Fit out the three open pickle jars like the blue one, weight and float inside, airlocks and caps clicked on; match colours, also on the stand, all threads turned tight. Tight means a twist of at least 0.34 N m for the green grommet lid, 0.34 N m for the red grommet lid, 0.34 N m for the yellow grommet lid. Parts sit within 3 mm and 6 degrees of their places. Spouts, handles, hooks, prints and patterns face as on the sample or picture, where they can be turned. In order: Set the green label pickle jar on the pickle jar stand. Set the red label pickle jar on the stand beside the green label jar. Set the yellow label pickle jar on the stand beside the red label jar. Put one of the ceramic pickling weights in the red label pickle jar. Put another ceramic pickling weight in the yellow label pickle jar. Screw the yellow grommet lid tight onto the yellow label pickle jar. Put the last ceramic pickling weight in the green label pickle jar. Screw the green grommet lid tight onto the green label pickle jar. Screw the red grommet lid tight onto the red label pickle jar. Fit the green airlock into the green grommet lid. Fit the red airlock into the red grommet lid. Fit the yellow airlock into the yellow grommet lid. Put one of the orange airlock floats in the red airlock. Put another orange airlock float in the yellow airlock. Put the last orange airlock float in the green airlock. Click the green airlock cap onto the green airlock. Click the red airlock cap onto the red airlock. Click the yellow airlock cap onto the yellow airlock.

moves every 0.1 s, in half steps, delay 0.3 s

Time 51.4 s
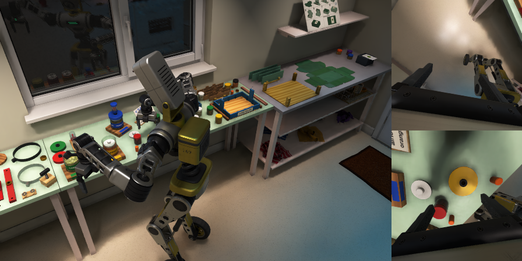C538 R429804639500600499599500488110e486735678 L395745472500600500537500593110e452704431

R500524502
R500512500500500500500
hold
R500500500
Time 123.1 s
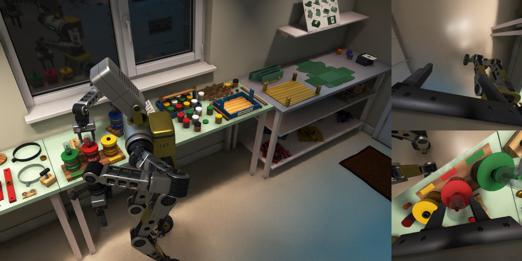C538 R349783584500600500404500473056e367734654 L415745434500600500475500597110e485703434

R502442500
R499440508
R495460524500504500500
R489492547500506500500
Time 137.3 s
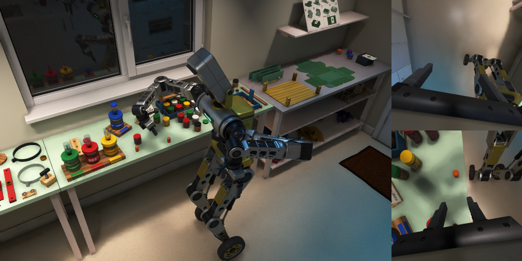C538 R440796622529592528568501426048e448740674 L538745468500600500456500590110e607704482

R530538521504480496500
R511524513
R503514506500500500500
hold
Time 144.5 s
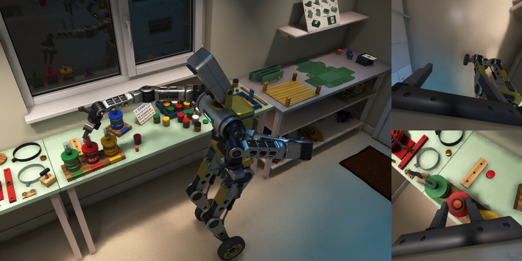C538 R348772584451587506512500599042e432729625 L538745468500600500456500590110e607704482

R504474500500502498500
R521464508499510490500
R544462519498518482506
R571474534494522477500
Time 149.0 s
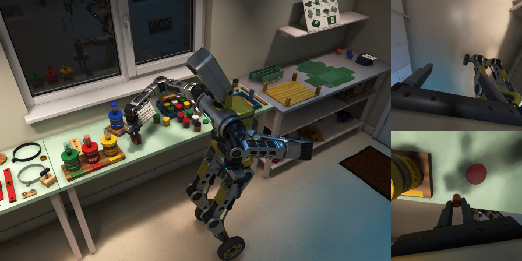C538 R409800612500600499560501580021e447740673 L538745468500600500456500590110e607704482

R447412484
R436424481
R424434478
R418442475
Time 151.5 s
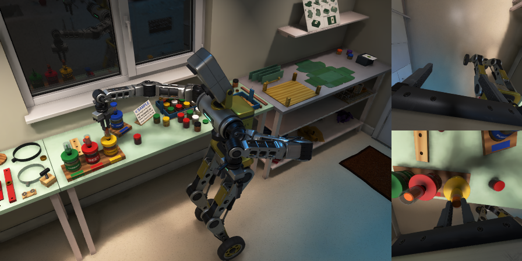C538 R373774601500600499560500580021e433729639 L538745468500600500456500590110e607704482

R500496500
R500488500
R502478502500502500500
R504480519500512500500
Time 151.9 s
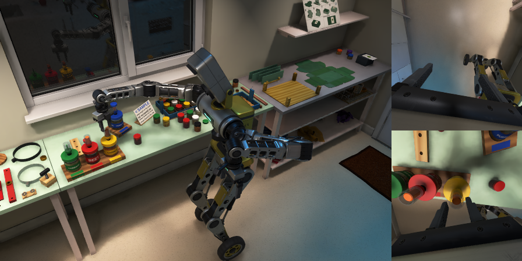C538 R373774601500600499560500580042e433729639 L538745468500600500456500590110e607704482

R508488541500522500500
R511502568500530500500
R513514582500534500500
R515518582500532500500
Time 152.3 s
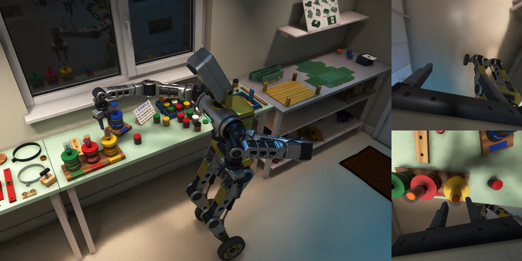C538 R373770602500600499563500578042e433728640 L538745468500600500456500590110e607704482

R514518574500528500500
R510514553500520500500
R506510533500512498500
R502504514
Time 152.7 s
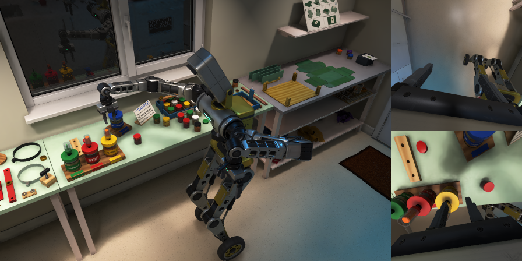C538 R376772618500600499579501561042e437730655 L538745468500600500456500590110e607704482

R499500506500502500500
R500500500
R500500500
hold
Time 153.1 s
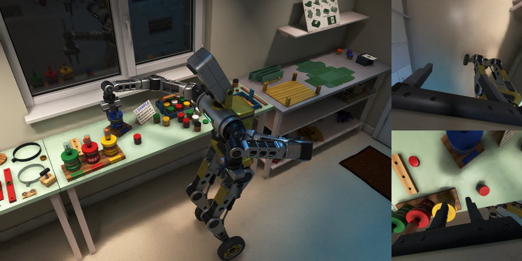C538 R377774626500600499585500553042e439731661 L538745468500600500456500590110e607704482

hold
hold
R498500498
hold
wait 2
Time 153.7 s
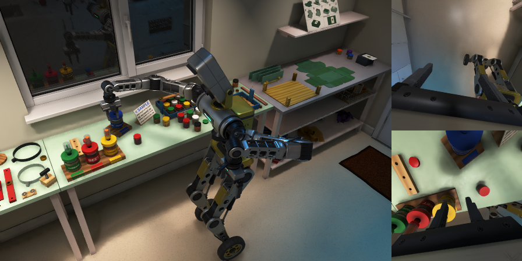C538 R377774626500600499585500552042e440731661 L538745468500600500456500590110e607704482

B497500497
B488500488
B474501474
R503498506 B460501461
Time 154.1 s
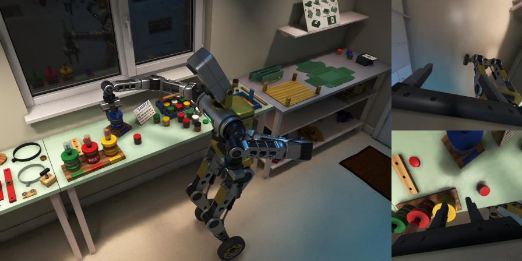C538 R377774626500600499585500553042e439731661 L538745468500600500456500590110e607704482

L502498502 B449502451
R504498504 B442503444
B439504440
B439503440
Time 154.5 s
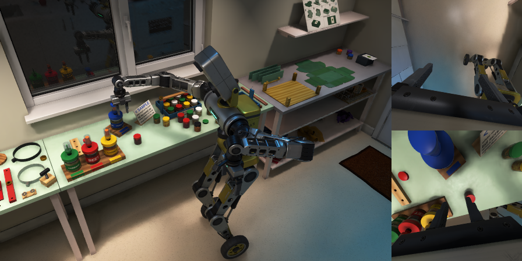C538 R393774646500600499589500545042e454731672 L539745474500600500464500593110e609704482

B442503443
B448503449
B457502458
B469501469
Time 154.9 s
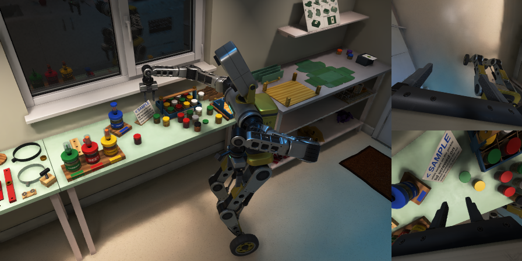C538 R431774681500600499596501528042e495731696 L544745485500600500481500598110e614704481

R496502498 L498502500 B483500483
B495500492
R494502495 L498502498 B501500487
B502500473
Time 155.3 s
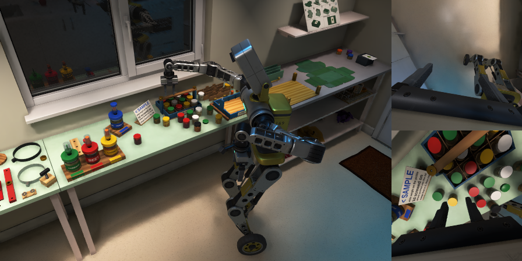C538 R459774700499600499599501517042e528731708 L549745492500600500493500600110e618704480

R502500504 L500498502 B500500457
B499500444
B499500435
R502500502 L498500500 B500500430
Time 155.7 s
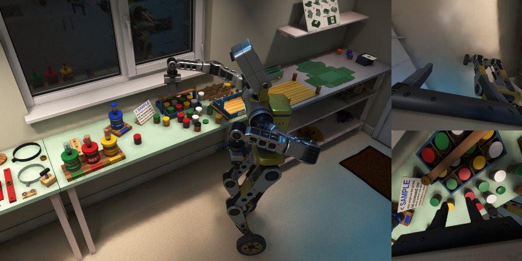C538 R464774707500600499599500511042e534731711 L542745495500600500498500600110e613704479

B500500429
B500500432
B500500439
R498500498 B500500449
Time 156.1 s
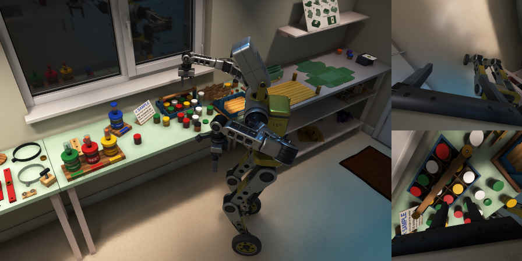C538 R488774731500600499600500492042e556731721 L523745508500600500518500598110e591704478

B500500461
R498500498 B500500476
L502500498
R496500498
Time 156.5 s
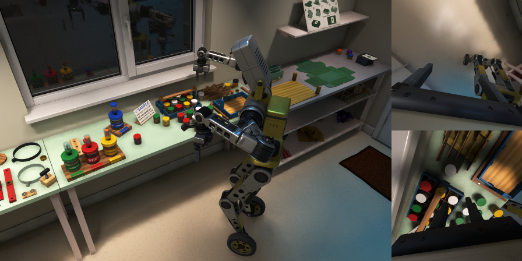C538 R513774748499600499597501475042e579731726 L508745522500600500535500594110e568704481

hold
hold
hold
R515508510502510500500
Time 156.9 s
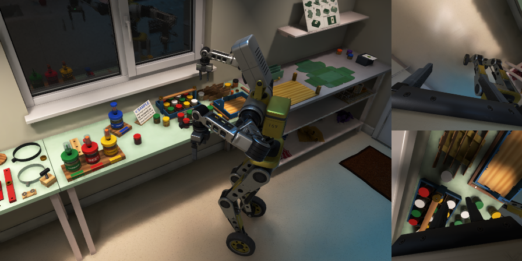C538 R516774750499600499596500472042e584731727 L507745524500600500537500593110e563704482

R530516521504522498500
R545524531506534497500
R556530538506544497500
R571538546507552495500
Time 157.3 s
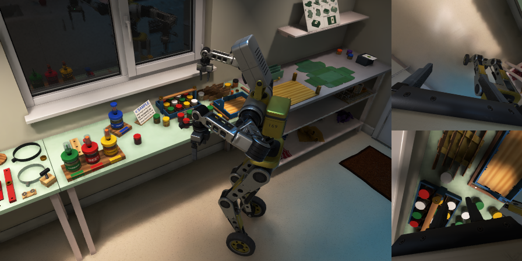C538 R518775751500600501594501467042e585731727 L506745524500600500537500593110e564704482

R581542553509560493500
R586546558509564491500
R588546558507566491500
R588546556507566491500
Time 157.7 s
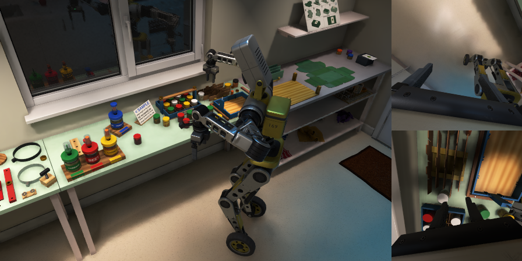C538 R531783760504600505578500437042e594733729 L506745524500600500537500593110e564704482

R587546554505564490500
R587548554503562488500
R587548552503562488500
R579548547503558488500
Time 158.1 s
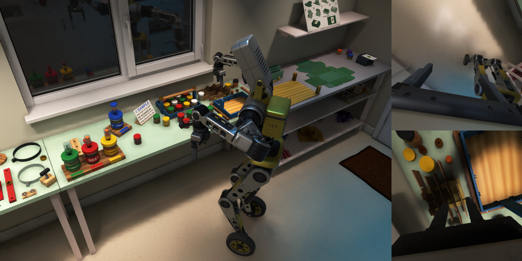C538 R550792772514599506539500408042e603735730 L507745524500600500537500593110e564704482

R570546540501550490500
R546542523501532494500
R523534509500514498500
R510520503
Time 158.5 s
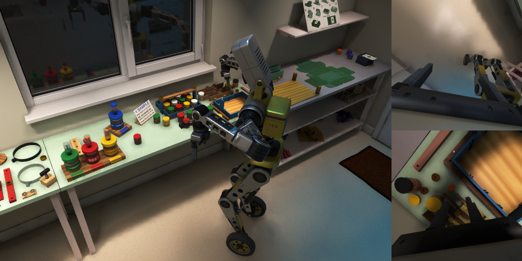C538 R568803783524597499495500400042e603738729 L507745524500600500537500593110e564704482

R504510500
hold
hold
hold
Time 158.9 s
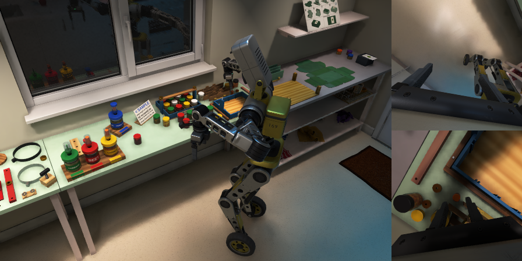C538 R574809785525597496484500401042e600741729 L506745524500600500537500593110e564704482

R500508502
R502518502
R506530501
R510536501
R508532501
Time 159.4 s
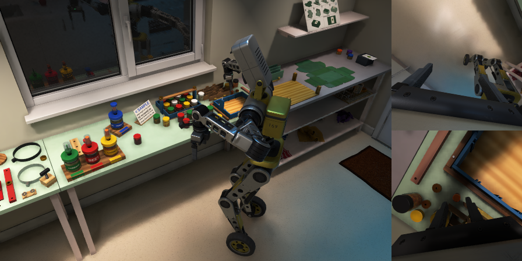C538 R573810785525597497485500401042e600742729 L507745524500600500537500593110e564704482

R506522499
R502510500
hold
R500500500
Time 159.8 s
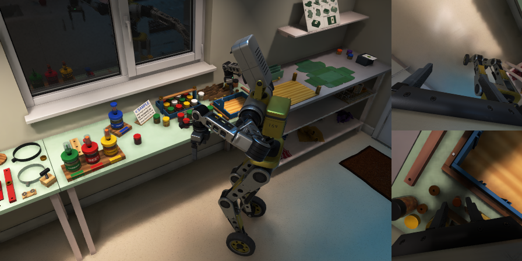C538 R575817785525597496485500401042e598745728 L506745524500600500537500593110e564704482

hold
R500500500500500500476
R500500500
hold
hold
